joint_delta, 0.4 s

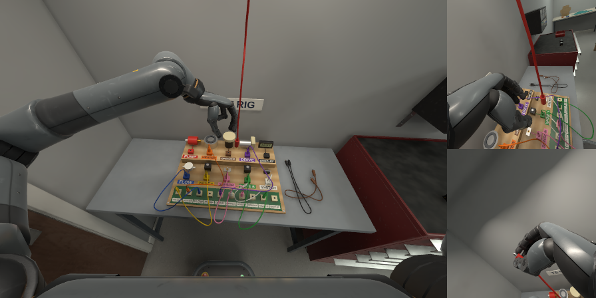R joints 114 70 -42 102 93 -71 116, 477 -18 832, 22 91 -34, 97 -24 0, 7, tips 17 34 124, 25 59 125, 6 57 124, -14 43 56. L joints 69 62 -52 121 99 -60 24, 487 -7 324, -27 -20 -94, -58 81 0, 37, tips 17 -20 124, 26 -73 125, 6 -74 124, -13 -40 66. Torso joints 748. Base. Head 0 49. Camera 129 0 640, 66 0 -75, 0 -100 0

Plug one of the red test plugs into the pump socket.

R500501500500500500500493t501511497i500495498m500495497r500500500 L504490493508488503521500t500500500i500500500m500500500r500500500 B500500500
